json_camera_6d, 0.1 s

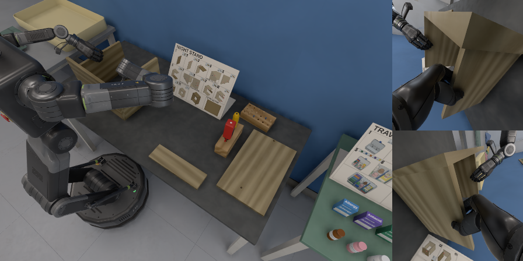R -329 -283 1199, 36 7 93, -85 -37 36, 10, tips 15 34 124, 21 60 125, 4 58 125, -13 55 122, -28 56 109. L -587 -435 1348, 37 7 93, -69 -64 33, 10, tips 16 -33 124, 21 -59 125, 4 -57 125, -12 -55 122, -27 -54 110. Base. Camera 1050, 0 -56 -83
{"right": {"position": [-0.329, -0.283, 1.199], "rotation": [-0.372, 0.925, 0.074, -0.855, -0.372, 0.362], "gripper": 0.010, "thumb": [0.015, 0.034, 0.124], "index": [0.021, 0.060, 0.125], "middle": [0.004, 0.058, 0.125], "ring": [-0.013, 0.055, 0.122], "little": [-0.028, 0.056, 0.109]}, "left": {"position": [-0.587, -0.435, 1.348], "rotation": [-0.621, 0.761, 0.189, -0.690, -0.645, 0.328], "gripper": 0.010, "thumb": [0.016, -0.033, 0.124], "index": [0.021, -0.059, 0.125], "middle": [0.004, -0.057, 0.125], "ring": [-0.012, -0.055, 0.122], "little": [-0.027, -0.054, 0.110]}, "base": [0.000, 0.000, 0.000]}

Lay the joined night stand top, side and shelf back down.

{"right": {"position": [-0.329, -0.285, 1.199], "rotation": [-0.374, 0.924, 0.078, -0.854, -0.376, 0.360], "gripper": 0.000, "thumb": [0.018, 0.061, 0.113], "index": [0.020, 0.045, 0.119], "middle": [0.004, 0.052, 0.122], "ring": [-0.012, 0.050, 0.120], "little": [-0.028, 0.056, 0.109]}, "left": {"position": [-0.587, -0.436, 1.348], "rotation": [-0.617, 0.764, 0.187, -0.694, -0.641, 0.327], "gripper": 0.000, "thumb": [0.018, -0.061, 0.113], "index": [0.020, -0.045, 0.119], "middle": [0.005, -0.049, 0.121], "ring": [-0.012, -0.049, 0.119], "little": [-0.027, -0.054, 0.110]}, "base": [0.000, 0.000, 0.000]}
